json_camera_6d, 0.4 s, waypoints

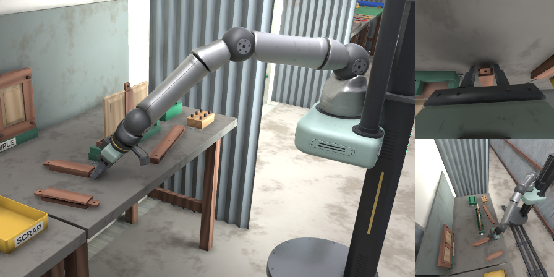R -331 100 1427, -60 66 45, -27 36 -89, 42. Base. Camera 690, 6 -92 -39
{"arm": {"position": [-0.331, 0.100, 1.427], "rotation": [0.753, 0.658, 0.037, -0.274, 0.363, -0.891], "gripper": 0.042}, "base": [0.000, 0.000, 0.000]}

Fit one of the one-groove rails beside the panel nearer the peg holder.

{"arm": {"position": [-0.333, 0.101, 1.425], "rotation": [0.753, 0.658, 0.037, -0.274, 0.363, -0.891], "gripper": 0.042}, "base": [0.000, 0.000, 0.000]}
